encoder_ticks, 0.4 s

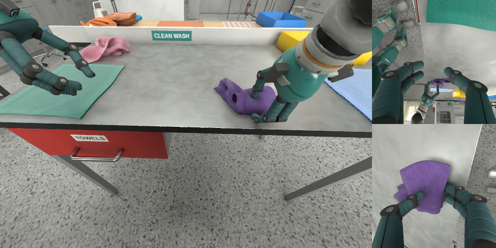R joints 100 63 -123 130 39 -56 -64, 401 -233 831, 41 -6 -91, -90 11 -42, 40, tips 0 -29 146, 12 28 147, -12 28 147. L joints 77 64 -80 89 125 -60 -165, 469 162 902, -12 -57 -82, 98 -21 0, 41, tips 0 29 146, 12 -28 147, -12 -28 147. Torso joints 483. Base. Head -10 48. Camera 186 -14 1037, 66 -12 -74, -17 -98 0
3182,2765,644,3526,2496,1410,1322,40,0,-29,146,12,28,147,-12,28,147,2929,2782,1142,3061,3471,1364,166,41,0,29,146,12,-28,147,-12,-28,147,483,0,0,2048,1935,2594

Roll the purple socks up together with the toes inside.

3178,2763,644,3523,2492,1411,1324,27,0,-22,146,12,21,147,-12,21,147,2929,2782,1142,3062,3471,1364,166,41,0,29,146,12,-28,147,-12,-29,146,483,0,0,2048,1935,2594
